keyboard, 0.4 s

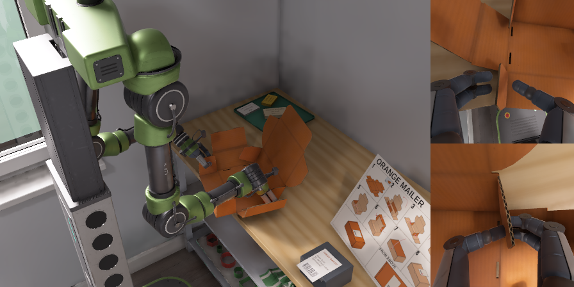R 127 1266 1322, 42 89 17, 38 0 -93, 0, tips 0 -2 122, 12 11 129, -12 11 131. L -94 1239 1521, 59 79 19, 30 1 -95, 30, tips 0 24 129, 12 -23 131, -12 -23 131. Base. Camera 1296, -4 60 80, 100 6 0

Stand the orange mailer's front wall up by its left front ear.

L> d1 f4 s1 x1 thumb 0 -2 0 index 0 2 0 middle 0 3 0
